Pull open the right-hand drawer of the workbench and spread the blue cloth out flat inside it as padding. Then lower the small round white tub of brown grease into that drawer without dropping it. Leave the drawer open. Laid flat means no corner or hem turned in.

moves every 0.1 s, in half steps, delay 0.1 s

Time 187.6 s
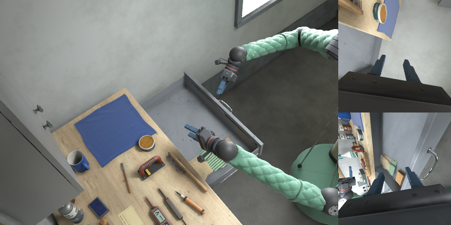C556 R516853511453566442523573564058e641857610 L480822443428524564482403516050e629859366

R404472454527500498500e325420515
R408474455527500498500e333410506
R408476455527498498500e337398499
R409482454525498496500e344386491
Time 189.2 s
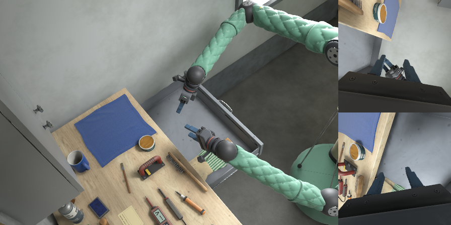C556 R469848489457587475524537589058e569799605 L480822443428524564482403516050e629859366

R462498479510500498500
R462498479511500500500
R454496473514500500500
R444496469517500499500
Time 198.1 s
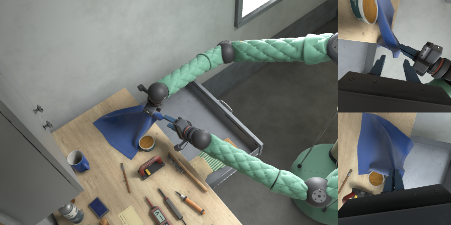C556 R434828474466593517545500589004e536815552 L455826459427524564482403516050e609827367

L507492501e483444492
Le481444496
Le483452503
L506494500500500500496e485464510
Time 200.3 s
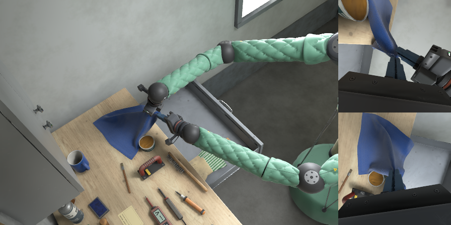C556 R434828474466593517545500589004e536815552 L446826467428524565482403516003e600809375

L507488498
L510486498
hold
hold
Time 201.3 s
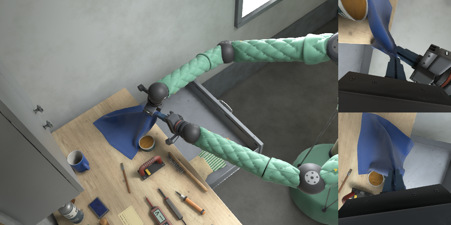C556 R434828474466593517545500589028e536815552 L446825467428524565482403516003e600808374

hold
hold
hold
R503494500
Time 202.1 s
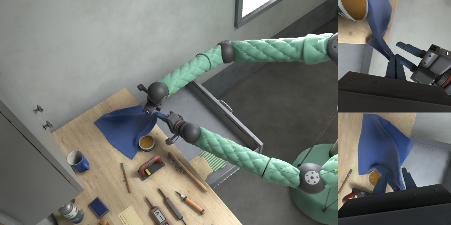C556 R434827475467593517545500589040e536814552 L446825467428524565482403516003e600808374

R481472532499486504500
R481478532499476507500
R481486529497468509500 L506492500
R483492528497464509500 L506494500
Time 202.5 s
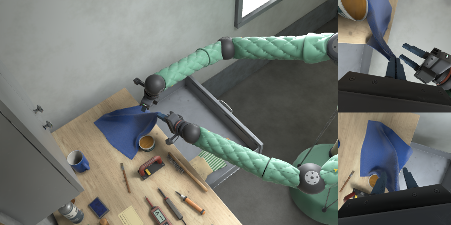C556 R430823480463592513536501593044e537811557 L446825467428524565482403516003e600808374

R483496528497462509500 L504496501
R484494526496462510500 L503498503
R485494527495462509500 L503498506
R485496527495462509500 L504498507
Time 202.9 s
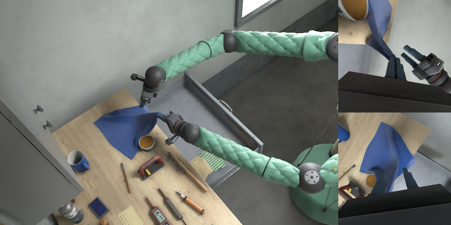C556 R425822486456590500510505599044e541809566 L446826468428524565482403516003e600808375

R487498526497462509500 L504500507
R488506519497462509500 L503500506
R491514516496462510500 L503500506
R493524510496462510500 L502500504
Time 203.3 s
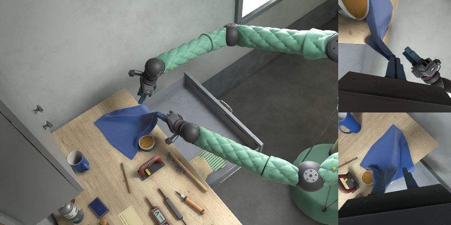C556 R422823491452587486483507598044e545807574 L445827469428524565482403516003e600809377

R496526510496462510500 L503502506
R497526506497462509500 L503500506
R497526509497464509500 L504498504
R499528507497462509500 L506496503
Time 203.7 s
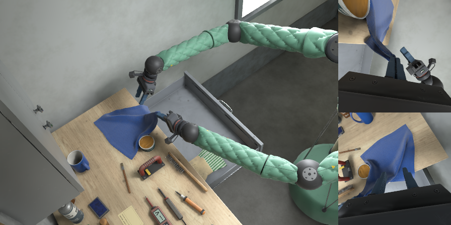C556 R420830493453583469453507588044e550807581 L445829471428524565482403516003e600811379

R499528507495462509500
R499528507495462509500 L506494500
R497528509496462510500
R499528507497462509500
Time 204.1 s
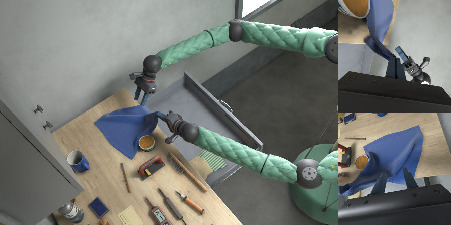C556 R419837495459579454431505572044e552809583 L445830471428524565482403516003e600811380

R499528507497462509500
R499528507497464509500
R500534508497466509500
R499544504497474506500
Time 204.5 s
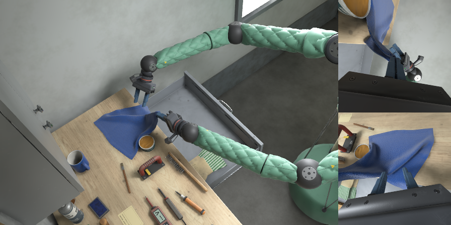C556 R418843496467576444416502554044e552812581 L445830471428524565482403516003e600811380

R499554501499482504500
R499558499 L506492500
R497554497
R497540497499500501500
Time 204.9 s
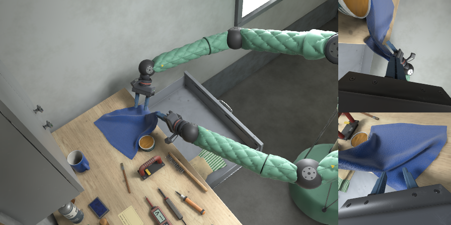C556 R417854497473574439409500541044e551818577 L445830471428524565482403516003e600811380

R494522495
R484508488
R471500478
R456498468
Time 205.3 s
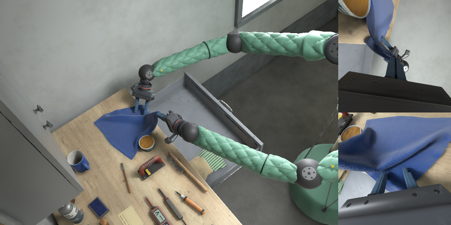C556 R414861495473574438409500541044e548822571 L445830471428524565482403516003e600811380

R449494464
R456486468
R474472481501500501510
R502456504
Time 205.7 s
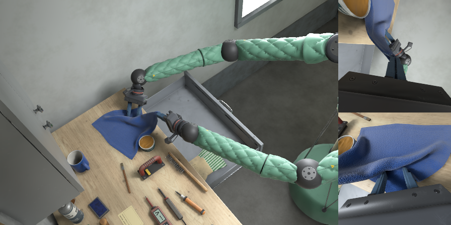C556 R405861489473574438409500540044e542822560 L444830471428524565482403516003e600811380

R531446523e502494513 L508490500
R551446539e520498540
R559454542e526494551
R549466535
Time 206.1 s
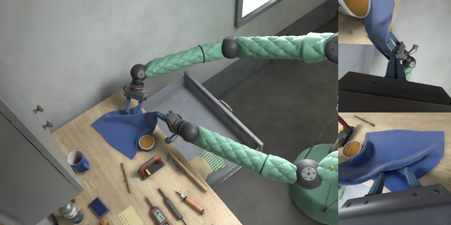C556 R410851493472574439409499540054e547819570 L445830471428524565482403516003e600811379

R533478523
R517488511
L506494497
hold
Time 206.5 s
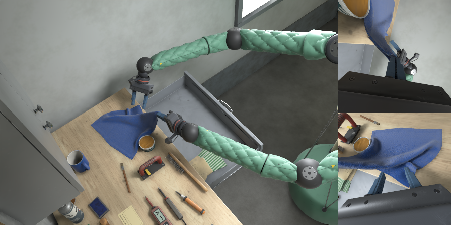C556 R415847497472574439409499541054e550817576 L445830471428524565482403516003e600811380

hold
hold
L506490500
L506492500
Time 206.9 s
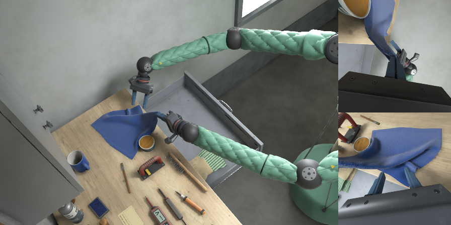C556 R416847497473574439409500541054e550817576 L445830471428524565482403516003e600811380

R503494500
hold
hold
R504496501500500500497
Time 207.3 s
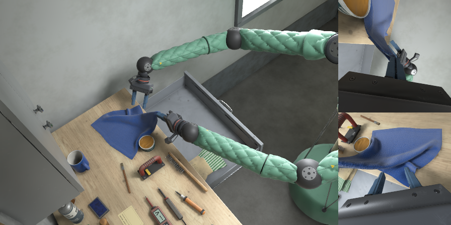C556 R415847497473574439409500540054e550817576 L445830471428524565482403516003e600811380

R501502501
R494512500500498500500
R487524499500494500500
R480534498500492500500
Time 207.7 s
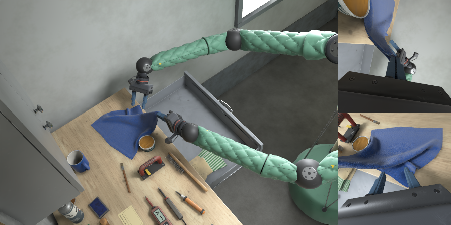C556 R414849497473574438408500539051e549817575 L445830471428524565482403516003e600811380

R480538498500492500500
R483538498
R490528499501498501500
R497522500501498501500
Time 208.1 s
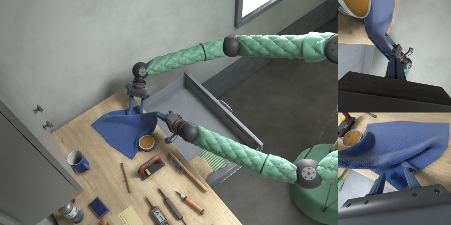C556 R410858496477574437406500535051e546821568 L444830471428524565482403516003e600811380

R501512501
R501508501
hold
R503498500
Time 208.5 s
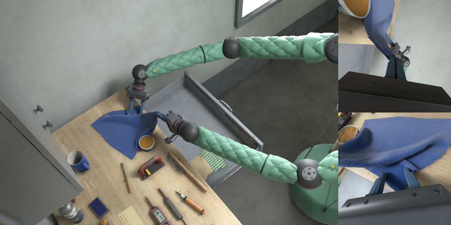C556 R409861496477574437406500534051e545822565 L445830471428524565482403516003e600811380

hold
hold
R503498500500500500490
R503498500500500500490
R503498500500498500490
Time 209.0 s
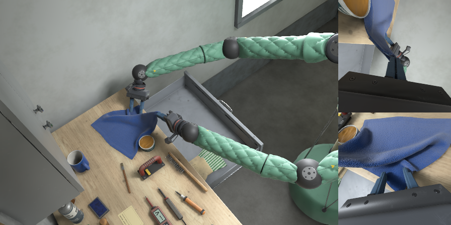C556 R409861496477574437406500534041e545822565 L445830471428524565482403516003e600811380

R506498500500498500490
R506498500500498500490
R504498501500498500490
R503498500500498500490
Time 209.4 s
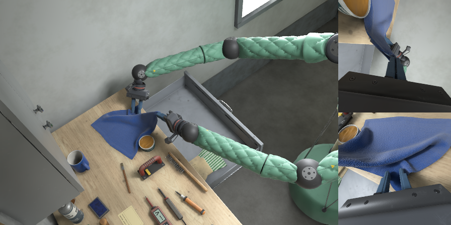C556 R409861496478574436405500532021e545822565 L445830471428524565482403516003e600811380

R503498500501498501490
R504498498501498501492
R506498500500498500494
R504498501500498500500
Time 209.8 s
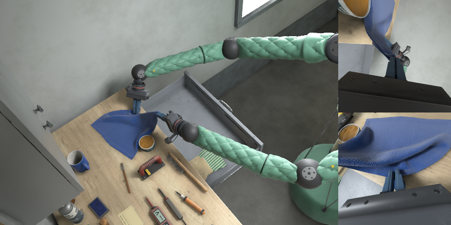C556 R409861496479574436405500531001e545822564 L445830471428524565482403516003e600811380

R503498500500498500500
R503498500500498500500
R504498498500498500500
hold
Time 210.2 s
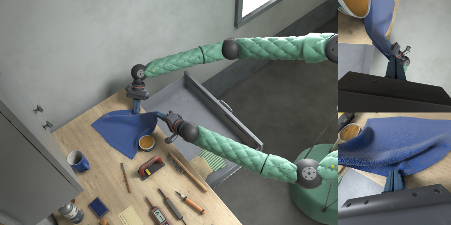C556 R409861496480574436404500529001e544822564 L445830471428524565482403516003e600811380

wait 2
R503498500500498500540
R503498500500498500540
R504498498501500501537
hold
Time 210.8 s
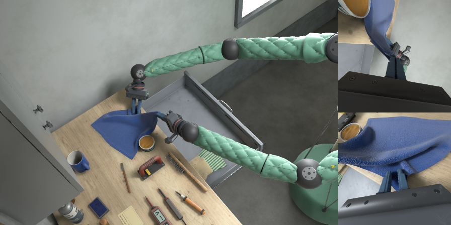C556 R409861496481574435404500528029e544822563 L445830471428524565482403516003e600811380

hold
hold
hold
hold
R504494501500500500516
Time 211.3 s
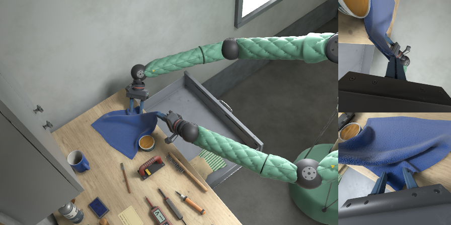C556 R409861496480574436404499529044e544822563 L445830471428524565482403516003e600811380

R506488505
R507476510
R510462515
R511458518
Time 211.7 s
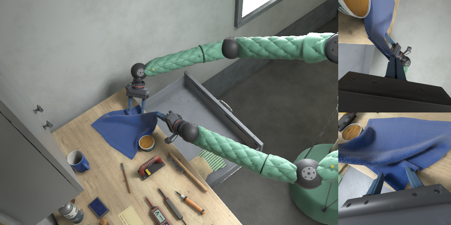C556 R410858498481574436404500528060e545821566 L444830471428524565482403516003e600811380

R509466517500500500500
R506478508
R504488504
hold
